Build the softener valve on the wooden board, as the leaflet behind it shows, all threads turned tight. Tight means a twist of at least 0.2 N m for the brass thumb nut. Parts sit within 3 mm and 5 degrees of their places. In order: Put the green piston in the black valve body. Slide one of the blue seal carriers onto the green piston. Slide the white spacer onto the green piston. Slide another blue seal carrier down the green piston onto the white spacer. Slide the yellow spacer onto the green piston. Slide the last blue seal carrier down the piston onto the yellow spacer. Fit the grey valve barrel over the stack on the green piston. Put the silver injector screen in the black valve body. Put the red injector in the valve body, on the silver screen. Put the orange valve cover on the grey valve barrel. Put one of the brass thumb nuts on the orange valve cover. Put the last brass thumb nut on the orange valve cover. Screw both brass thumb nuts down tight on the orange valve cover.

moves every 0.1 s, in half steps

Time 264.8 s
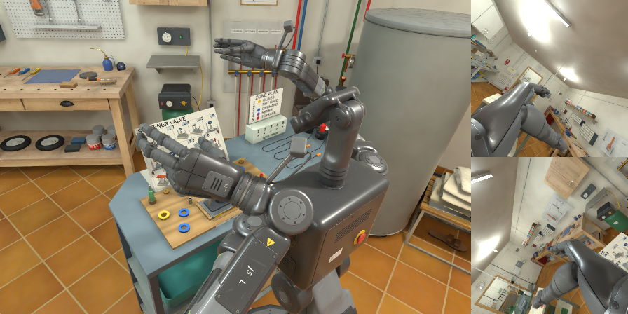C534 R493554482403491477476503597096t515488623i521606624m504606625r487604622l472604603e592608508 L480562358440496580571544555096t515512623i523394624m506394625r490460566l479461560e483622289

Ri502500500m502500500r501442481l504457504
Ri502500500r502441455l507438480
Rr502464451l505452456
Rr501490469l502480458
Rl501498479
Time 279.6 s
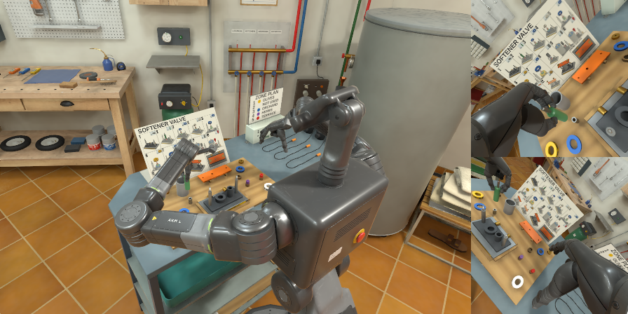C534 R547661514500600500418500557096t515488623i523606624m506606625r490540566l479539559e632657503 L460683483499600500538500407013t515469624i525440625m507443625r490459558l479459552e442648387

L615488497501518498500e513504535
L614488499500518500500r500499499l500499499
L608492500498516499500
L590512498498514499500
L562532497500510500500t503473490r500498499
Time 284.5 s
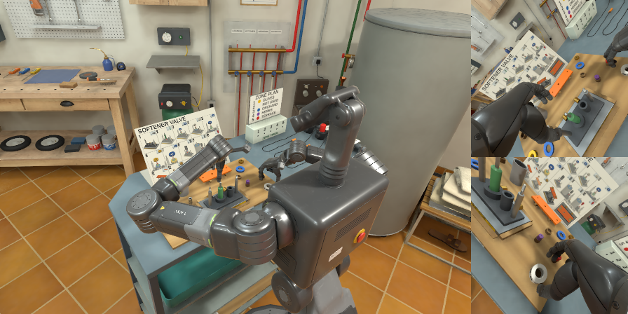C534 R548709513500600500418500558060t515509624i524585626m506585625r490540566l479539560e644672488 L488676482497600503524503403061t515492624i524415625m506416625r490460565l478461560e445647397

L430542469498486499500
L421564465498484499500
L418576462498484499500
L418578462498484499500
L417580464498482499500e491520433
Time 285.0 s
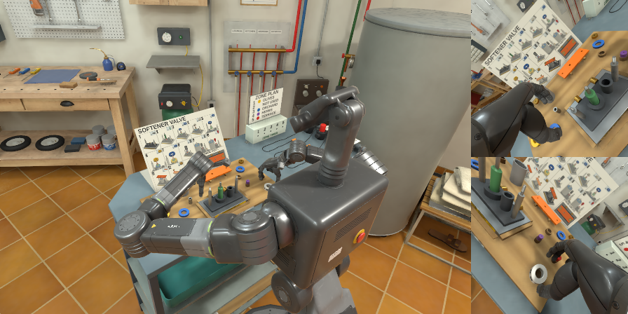C534 R547708513500600500418500558061t515509624i524585626m506585625r490540566l479539560e644672489 L469692473499600501537501407061t515491624i524415625m506415625r490460566l478461560e442653380

L420578466498484499500
L436574471498488499500
L457566480500492500500
L480540490500494500500
L494514495
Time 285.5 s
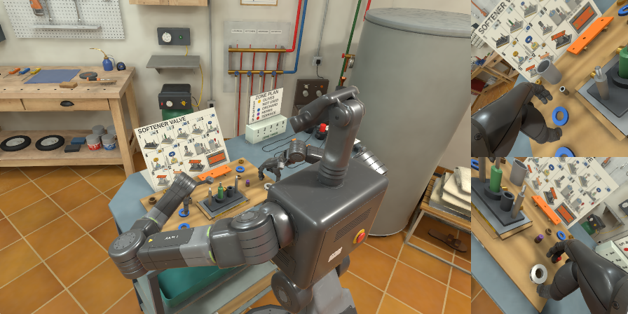C534 R547708513500600500418500558061t515509624i524585626m506585625r490540566l479539560e644672488 L455709467500600500546500411061t515491624i524415625m506415625r490460566l478461560e442658370

hold
hold
hold
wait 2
R501496496 L502498501
hold
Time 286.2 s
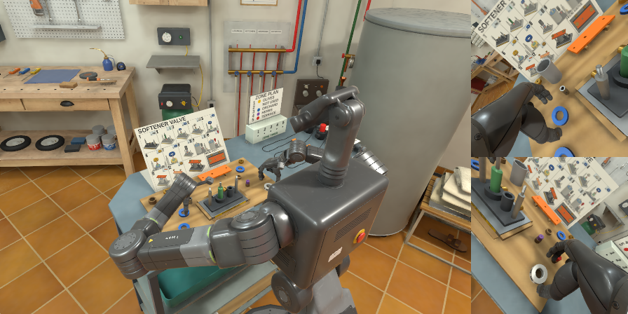C534 R547708513500600500418500558061t515509624i524585626m506585625r490540566l479539560e644672488 L455709468500600500547500411061t515491624i524415625m506415625r490460566l478461560e442658370

hold
hold
L501512498t500494500i500505500m500505500
L501526498
L501536498t500495500i500505500m500505500
L501534498501502498500t500496500i500505500m500505500
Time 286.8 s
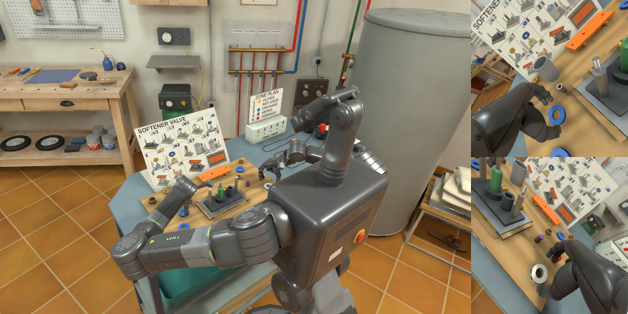C534 R547708513500600500418500558061t515509624i524585626m506585625r490540566l479539560e644672488 L455714468500600500547500411051t515486624i524420625m506420625r490460566l478461560e442660370

L501526498t500496500i500505500m500505500
L500518497t500496500i500505500m500505500
Lt500496500i500505500m500504500
L500510497i500505500m500504500
Lt500495500i500505500m500504500
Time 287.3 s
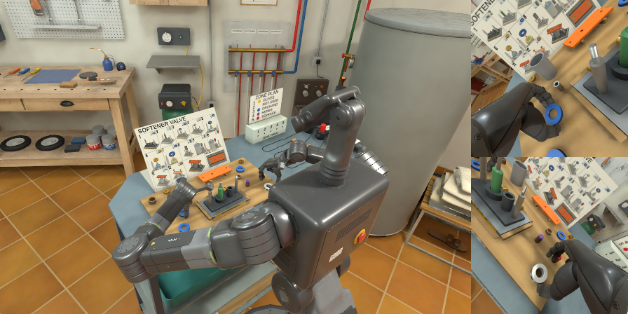C534 R548708513500600500418500558061t515509624i524585626m506585625r490540566l479539560e644672488 L455717468500600501546500411042t515484624i524427625m506428625r490460566l478461560e443662370

Li500505500m500504500
Lt500499500i500506500m500499500
L500506497
L501488496i500507500
L501462496t501495500i499503499m500502500e492480501
L500424500t501489499i499504499m500505499r500500498l500500498e485464503
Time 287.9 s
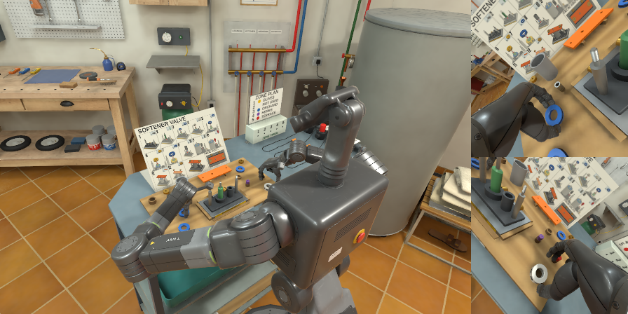C534 R547708513500600500418500558061t515509624i524585626m506585625r490540566l479539560e644672488 L455714468500600500546500411041t515485625i524431626m506428625r490460566l478461560e442660370

L503402500t501488499r500500497l501500497e485458506
L513396503500502500500t501491499i499505499e489462511
L526402509500506500500t501490499i499506499m500504499r500500497l501499497e491462521
R501500498 L545418517500510500500t501488498i499507498m500505499r500500497
L563430526500514500500l500500498
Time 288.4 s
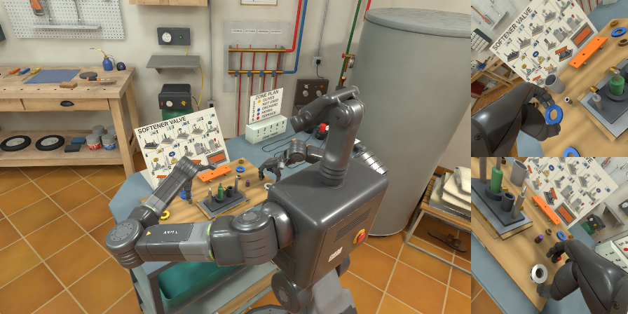C534 R547708513500600500418500558061t515509624i524585626m506585625r490540566l479539560e644672488 L460691470500600501543501410038t515483625i524430626m506429625r490460561l479460555e440651374

L584442534500518500500r500500497l500500498
L596450539500522500500l500500498
L604454542500524500500
L601462539500524500500r499499498l500499498e523482578
L584486532500520500500
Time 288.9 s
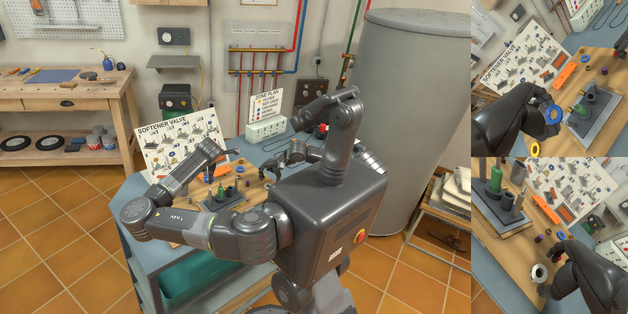C534 R548708513500600500418500558061t515509624i524585626m506585625r490540566l479539560e644672488 L484678480500600500525500403038t515483624i524430625m506429625r490460558l479460553e444647393

L562510525500514500500
L533530513r500499499l500499499
L512538501
L501528496
L498510496r500498499
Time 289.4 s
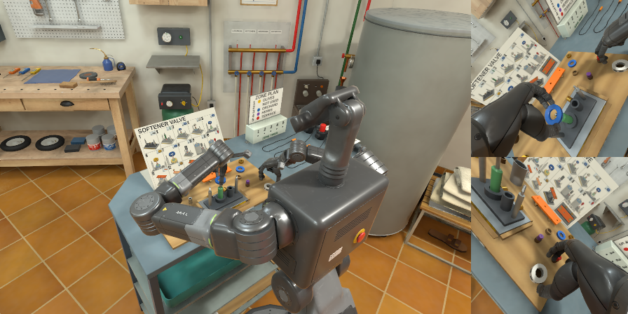C534 R548708513500600500418500558061t515509624i524585626m506585625r490540566l479539560e644672488 L492684483500600500519500402038t515483624i524430625m506429625r490458556l478459551e447651398

L500500497500502500500
hold
hold
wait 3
L498498496
hold
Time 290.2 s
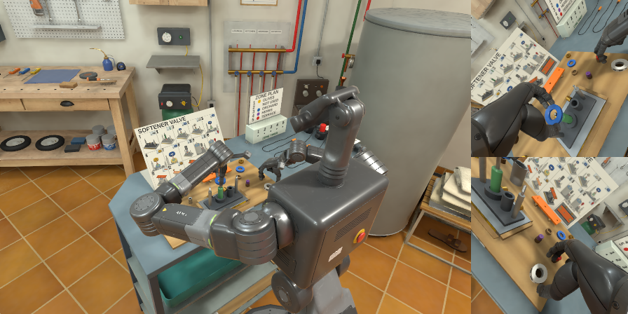C534 R548708513500600500418500558061t515509624i524585626m506585625r490540566l479539560e644672488 L492685483500600500518500402038t515483624i524430625m506429625r490457556l478458551e447651398

hold
hold
L501500498500500503500
L502506501501500506500
L502522501501500506500
L501540498501500506500
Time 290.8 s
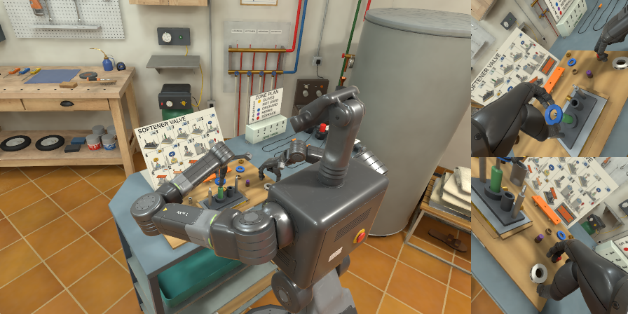C534 R548708513500600500418500558061t515509624i524585626m506585625r490540566l479539560e644672488 L492687484497600500518501402038t515483624i524430625m506429625r490457556l478458551e448651399

L500556497
L500560497
L500562497
L500562497e506526492
L500546497
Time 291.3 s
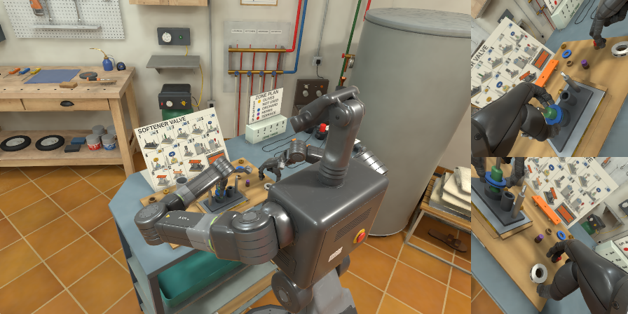C534 R548708513500600500418500558061t515509624i524585626m506585625r490540566l479539560e644672488 L492702484496600500518501402038t515483624i524430625m506429625r490457556l478458551e450659397

L500526497
L498510499
hold
L500500497
Lt500487498m500505498
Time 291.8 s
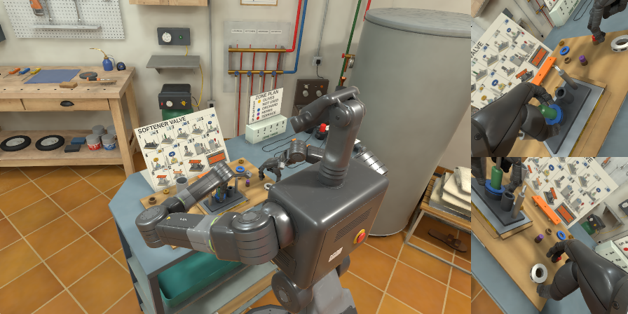C534 R548708513500600500418500558061t515509624i524585626m506585625r490540566l479539560e644672489 L492706484495600500518501402038t515483624i524430625m506430625r490457556l478458551e450661396

Lt500488498i500506499
R500506497t500506500i500496500m501495500 Lt500494499i500503499m500502499
R500520497 L500498497t501500500i499500500m500500501
R500534497500498500500t500506500i500496500m500495500 Lt501501500i499499500m500499500
R500540497t500504500i500495500m500495500 Lt501501500i500498500m500498500
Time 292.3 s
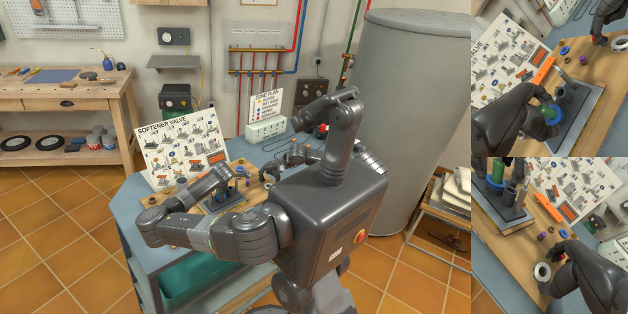C534 R548713513500600500418500557050t515515624i524581626m506579625r490540566l479539560e645674487 L492706484496600500518501402041t515485624i524429625m506428625r490457556l478458551e450661396

R500534497t500504500i500495500m500495500 L498498499t500502500i500498500m500498500
R498522496t500504500i500495500m500495500 Lt500503500i500497500m500497500
R498512499t500504500i500495500m500495500 L498488499t500507500i500490500m500490500r500502504l500500502
R500508497t500504500i500495500m500495500 L500470497t500507500i500488500m500489500r500501503l500501503
Ri500494500m500495500 L498446499t500504500i500491500r500502507l501503504
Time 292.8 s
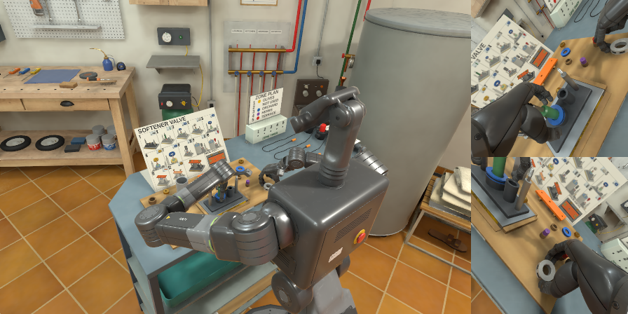C534 R547717513500600500418500557041t515517625i524575626m506572625r490540566l479539560e645675486 L492703483496600500518501402057t515491624i524419625m506419625r490458559l478459553e450660396

Rt499500500i500494500m500499500 L494426498503500500500t500501500r500500504l501502505
Ri500494500 L486418495506498502500r500500504l500500503
Rt500501500i500493500m500501500 L476426489510496503500r500500502l500500503
R504500495i500492500 L461442482516494505500r500500502e475474463
R504482495t500507499i500495499m500497499r500500499l500500499 L444456477524494505500
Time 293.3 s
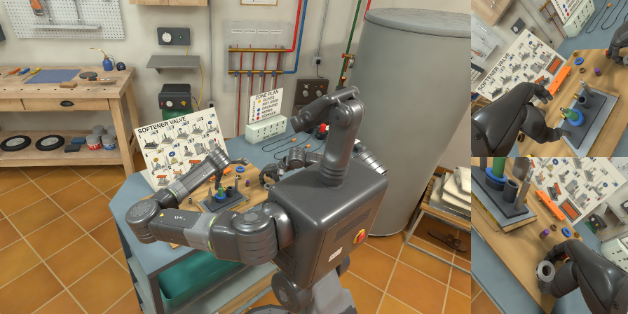C534 R547716513500600500418500557040t515516625i524570627m506572626r490540566l479539560e645675486 L486685481493599510521511403061t515492624i524415625m506416625r490459564l478461558e445652393

R499454494t501514498i499493498m500493498r500500497l500500497 L432470473528492506500r500501501l501500501
R491422496t502520496i499492497m500492497l501500497 L425482470531492509500r500501501
R480414487t502518497r500500497 L421486468536490510500
R467420480500498500500t502518497i498490498m499493498r500500497l501501498 L419488468536490510500
R449430471t501515498i498491498m499494499r500500497l500500498 L417488467536490510500
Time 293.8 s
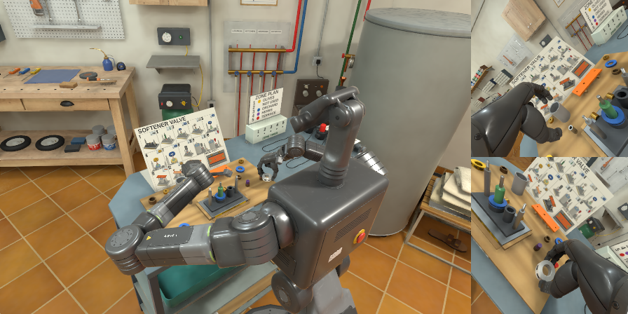C534 R543699510500600500418500557037t515518624i524570626m506570625r490540562l479540556e640673491 L466680475484592537526540412061t515492624i524415625m506416625r490460566l479461559e440654370

R434442462500498500500t501513498i499492498m500495499r500500497l500500498 L419488468536490510500e499504406
R420450456500496500500r500500497l500500498 L420488469536490510500e504502412
R412456453l500501498 L422488470536490510500
R411458452500496500500r500501497l500501498 L420488469536490510500
R410460449500496500500 L419490471534490511500
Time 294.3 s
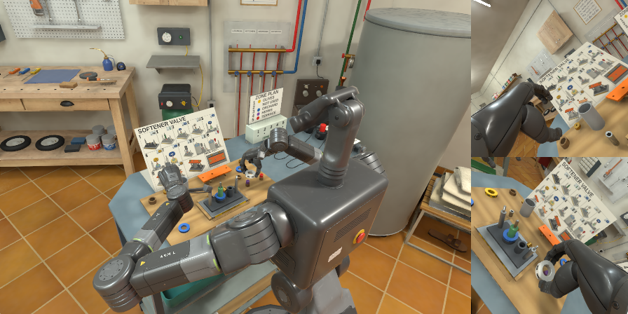C534 R521687499500600500416500554037t515518624i524570626m506570625r491541558l479541553e614676497 L445677469472574561529567431061t515492624i524415625m506416625r490460566l479461559e442656348

R409460451500496500500 L431498475530492510500
R409460451500496500500r499501499l500501499 L455514483522494507500
R411460452502496501500 L477520490512498504500
R415462453502496501500 L494510498506498502500
R426478459t502513498r500502499 L500500500
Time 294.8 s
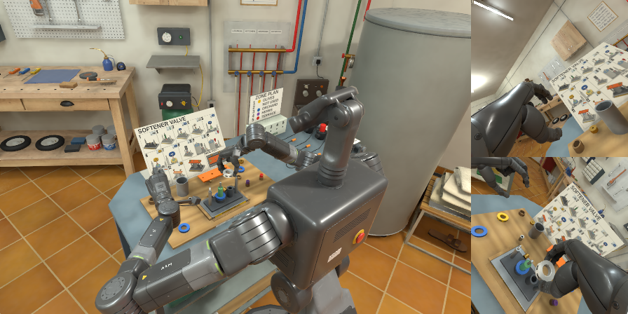C534 R498678486500600501414500551037t515518624i524570626m506570625r490542556l478542551e584672496 L435679466467564570528577443061t515492624i524415625m506416625r490460566l479461559e445661340

R446506469499498502500
R467528480t502514498l500500499
R489538491
R498530499t501513498
R504516501
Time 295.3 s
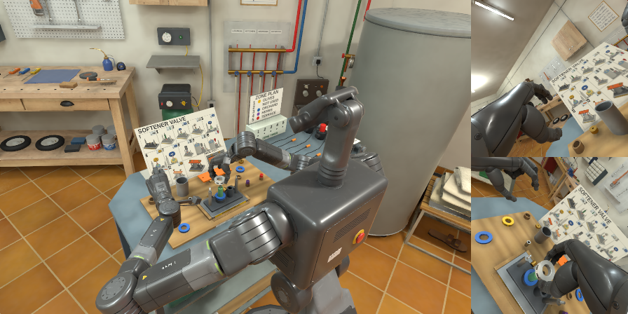C534 R492684483500600500414500551037t516518625i524570626m507570625r490543556l478542551e578674492 L436679466467564569528577443061t515492624i524415625m506416625r490460566l479461559e445661341

hold
hold
hold
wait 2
R506498502 L506498502
hold
